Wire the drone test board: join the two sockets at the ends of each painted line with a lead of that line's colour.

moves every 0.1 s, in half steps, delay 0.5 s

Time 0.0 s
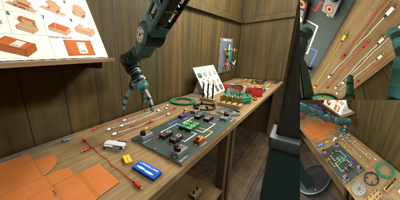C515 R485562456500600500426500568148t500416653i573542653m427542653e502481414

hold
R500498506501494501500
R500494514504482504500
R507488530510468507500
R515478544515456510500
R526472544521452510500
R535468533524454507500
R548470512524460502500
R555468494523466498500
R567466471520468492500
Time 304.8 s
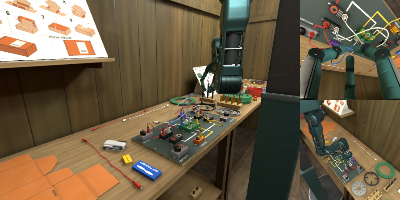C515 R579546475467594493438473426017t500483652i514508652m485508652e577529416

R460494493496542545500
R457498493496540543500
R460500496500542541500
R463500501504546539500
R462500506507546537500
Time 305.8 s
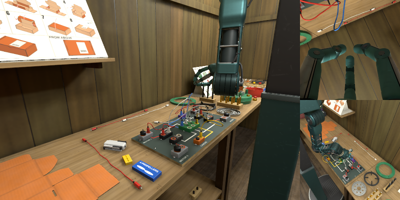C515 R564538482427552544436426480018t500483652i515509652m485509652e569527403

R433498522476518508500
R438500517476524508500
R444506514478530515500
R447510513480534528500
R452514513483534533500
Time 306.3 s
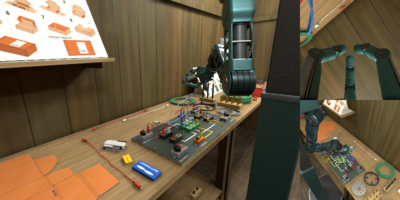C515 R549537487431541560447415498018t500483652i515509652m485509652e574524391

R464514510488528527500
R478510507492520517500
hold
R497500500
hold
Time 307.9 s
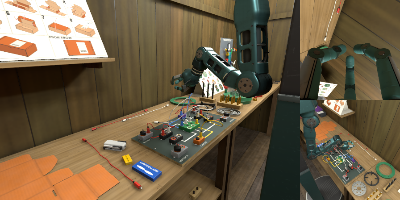C515 R539541485444542572476409534018t500483652i515509652m485509652e592527396

B471500500
B487500500
hold
hold
hold
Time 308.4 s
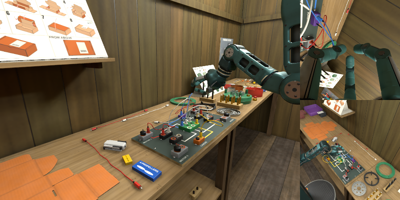C515 R561540462444541572476409534018t500483652i515509652m485509652e613527374

hold
hold
hold
hold
hold
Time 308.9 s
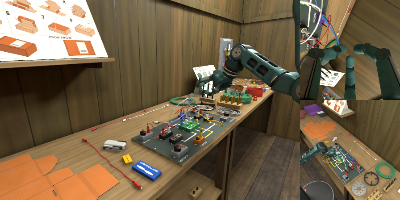C515 R564541459444542572476409534018t500483652i515509652m485509652e618527369

hold
hold
R493504499498508509500
R482508502494518519500
R468518508488530530500
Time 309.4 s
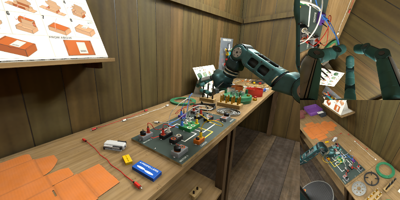C515 R564540459444541572476409534018t500483652i515509652m485509652e618527369

R459524512486538536500
R456528509483540542500
R458528507486540544500
R459530506486538547500
R461530504483536547500
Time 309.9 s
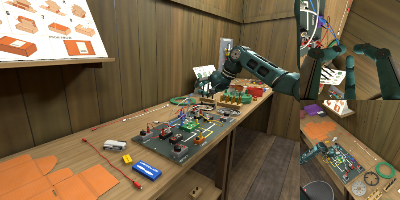C515 R562541459447539575487408538018t500483652i515509652m485509652e619527369

R461530507479534546500
R459530509476534543500
R458528510470534541500
R459528512466532537500
R460526514463532537500
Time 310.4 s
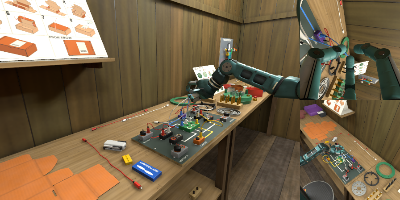C515 R551549462462532587536419546018t500483652i515509652m485509652e622527371

R460524514463534537500
R461524513462534535500
R462524511462534533500
R464524513462534533500
R462522514462534533500
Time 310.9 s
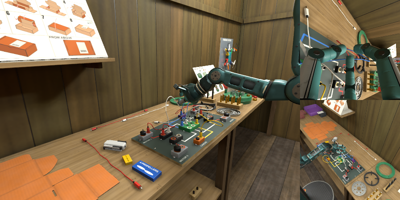C515 R541556464476543587574450545018t500483652i515509652m485509652e618528378

R465522514462534533500
R465522514460536531500
R468524514460536531500
R468524514460534531500
R471526511460534531500
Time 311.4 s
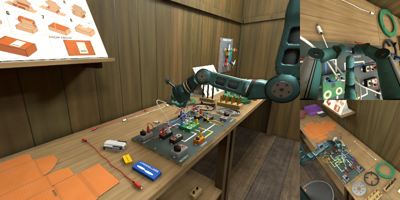C515 R531563468485565575595489528018t500483652i515509652m485509652e609529386

R474526511459536530500
R476528511459536527500
R478530509459536527500
R482532508459536527500
R488532508460536526500
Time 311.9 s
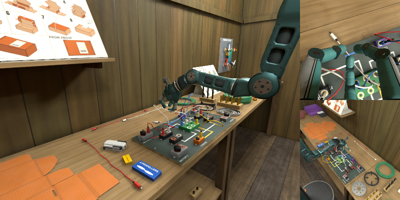C515 R523570471484583553598521495018t500483652i515509652m485509652e599527395

R490526505467530521500
R494518503475522515500
R497510500488512508500
hold
R500500500
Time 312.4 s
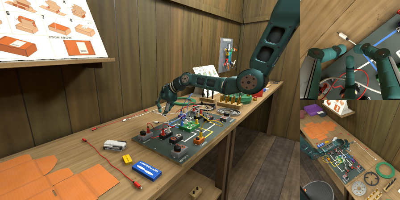C515 R517578472475593526582534455018t500483652i515509652m485509652e593525402

R500500500
R499504501500498500500
R489518509503486497500
R480532519507474495500
R474540525508468494500
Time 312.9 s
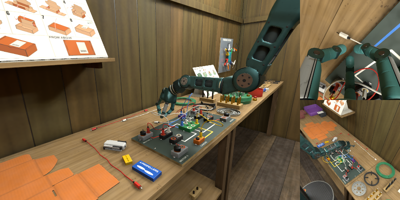C515 R516581473470594516572533439018t500483652i515509652m485509652e591524405

R477540525507470495500
R484534518506480497500
R492528509
R497518500
R499512499
R497508500
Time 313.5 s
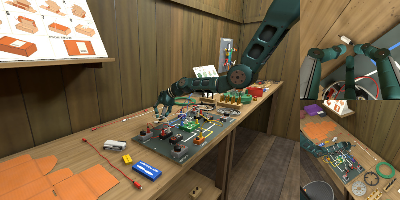C515 R512587476470594515581533452018t500483652i515509652m485509652e586521411

R493508502
R492508503
R490508505t500499500i498499500m502499500
R492506503t500498501i497498501m503498501
R493506502i497498501m499501501
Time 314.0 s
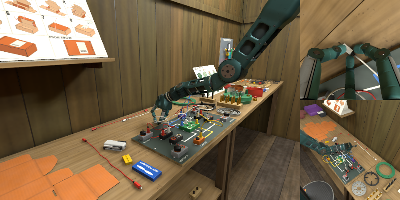C515 R510593478470594515585534460018t500483652i515509652m485509652e582516418

R494508500500500500500t500505499i494496497m506496497
R494508500t500519491i478487485m523487485
R497506497t500529482i466480470m535480471
R500502497t500531479i464479465m537479466
R501496496t500529480
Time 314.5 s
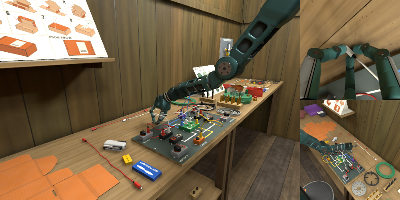C515 R508593479470594515585534460015t500483652i513508652m487508652e579514420

R501490496i465480467
R500478497
R499462501i466480468
R500454500
R500454500
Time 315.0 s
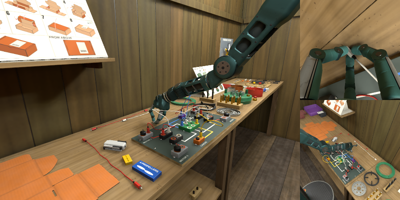C515 R507593480469594515585534460008t500487650i510506651m489506651e578514421

R501472499
R500490500
hold
hold
hold
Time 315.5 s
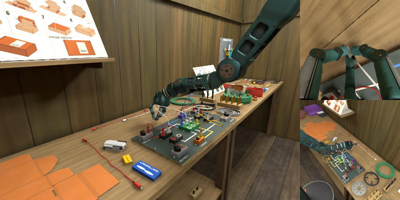C515 R507586479470594515585534460008t500487650i510506650m489506650e581516417

hold
R500478500504496501500
R501452499510490501500
R506422497517482499500
R510402493522476496500
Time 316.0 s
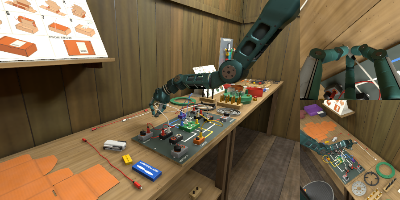C515 R507583479470594514585534460008t500487650i510506650m489506650e582517416

R525396482525476493500
R541402473526478489500
R559418462525482485500
R570428453523484484500
R580444446519486479500
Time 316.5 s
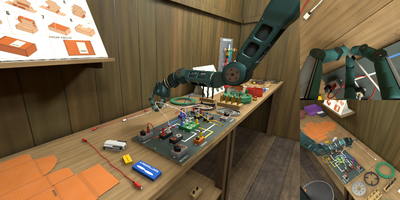C515 R507571479468593520588537471008t500487650i510506650m489506650e585519414

R585456443515490475500
R590470441510492471500
R590482441507492469500
R587496444501494463500
R579510450496494461500
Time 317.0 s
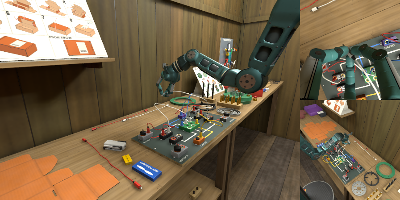C515 R521549471473590535595530494008t500487650i510506650m489506650e593524404

R559524462490496461500
R537536474486496462500
R518544487483496462500
R508546494482494464500
R503546497480494465500
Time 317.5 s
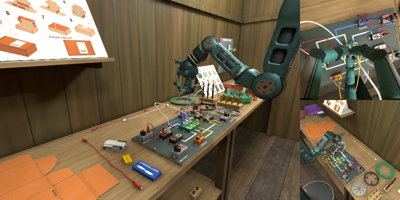C515 R544543456495591541600504503008t500487650i510506650m489506650e602528394

R500546500480494465500
R500550500479494467500
R497554500478494468500
R497570500482496475500
R499584501487496482500
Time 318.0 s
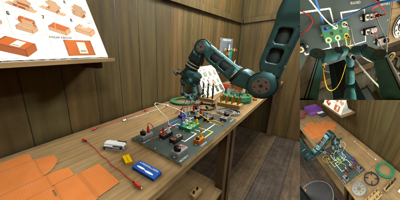C515 R552553451523593529596473509008t500487650i510506650m489506650e599527396

R501580499493498490500
R501562499
R501534499
R501512499
hold
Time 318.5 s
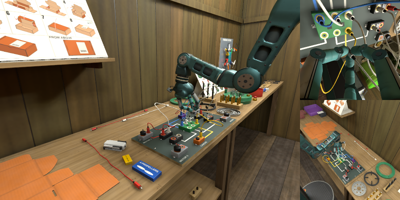C515 R553568450547587515585451520008t500487650i510506650m489506650e590524403

hold
hold
R500500500
hold
hold
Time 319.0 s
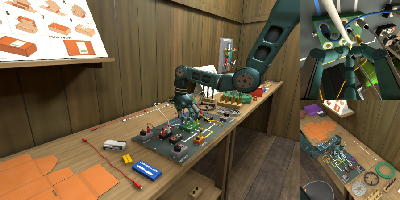C515 R553579450549586513583449521008t500487650i510506650m489506650e589524403

hold
hold
hold
hold
hold
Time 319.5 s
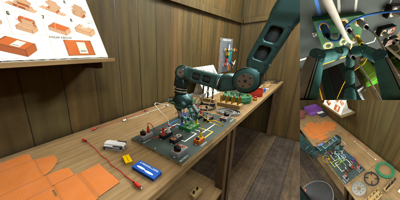C515 R553579450549586513583449521008t500487650i510506650m489506650e589524403

R499504501502500491500
R499506501505500483500
R496508502506498479500
R497508500506498479500
R497508500
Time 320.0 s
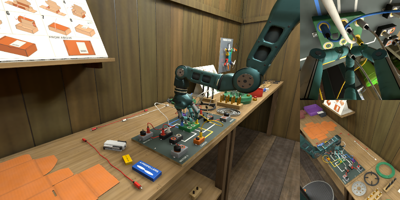C515 R553579450549586513583449521008t500487650i510506650m489506650e589524403

R500508500501500496500
R501508501
R501508501
hold
hold
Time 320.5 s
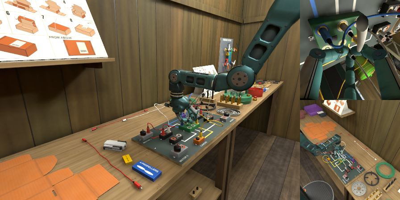C515 R553581451561577517575436520008t500487650i510506650m489506650e584522405

hold
hold
R501506501
R501510501
R501512501
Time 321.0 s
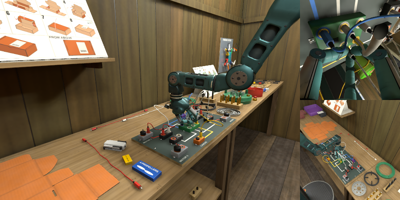C515 R553582451562577517574436519008t500488650i510506650m489506650e583521405

R501516501
R504518501
R504516501
R507516501t500525483i465480467
R509520502
R511524502
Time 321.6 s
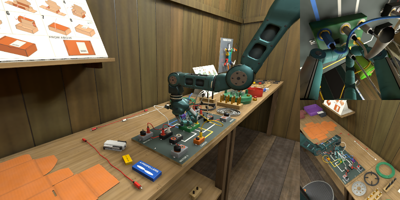C515 R553583451561577517574436519007t500488650i510506650m489506650e583521405

R513528504i466480468m535480468
hold
hold
hold
hold
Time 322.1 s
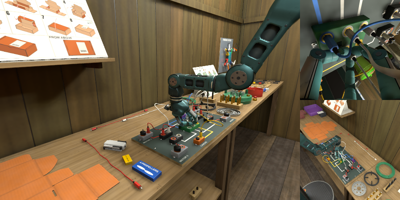C515 R552585451561577518575437519006t500490648i510506650m489506650e583521405

R507510501
R503502500
R503500500
R506500500
hold
hold
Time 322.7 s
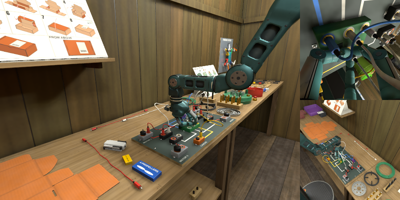C515 R552586451561577518575437519005t500492647i510506650m489506650e583521405

R507506501
R509512502
R510516501
R510520501
R511524502
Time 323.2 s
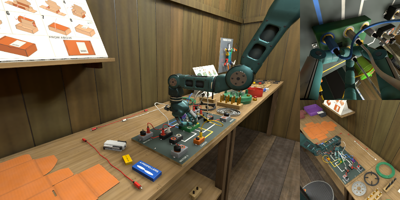C515 R552585451561577517575437520005t500491647i510506650m489506650e583522405

R514528502
R514530502
R516528504
R516528504
hold
